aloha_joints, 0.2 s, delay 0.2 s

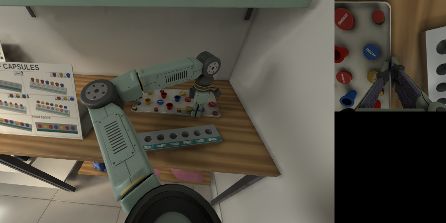R joints -45 103 78 109 74 96 23, 670 -88 824, 0 0 -100, -100 -2 0, 3. Torso joints 515. Base. Head 6 45. Camera 237 9 1247, 71 8 -70, 11 -99 0
[-0.793, 1.794, 1.367, 1.911, 1.291, 1.684, 0.396, 0.02, 0.515, 0.000, 0.000, 0.000, 0.105, 0.777]

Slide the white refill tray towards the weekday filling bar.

[-0.793, 1.794, 1.367, 1.911, 1.291, 1.683, 0.396, 0.20, 0.515, 0.000, 0.000, 0.000, 0.106, 0.776]
